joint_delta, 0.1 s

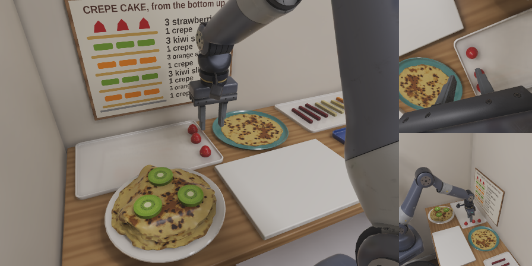R joints 18 40 79 -1 57 6, 543 -159 88, 7 -4 -100, 39 92 -1, 42. Torso joints 507. Base. Camera 107 256 437, 64 -55 -53, -65 -76 -1

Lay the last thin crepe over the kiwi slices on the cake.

R541560416498537469500 B500500500
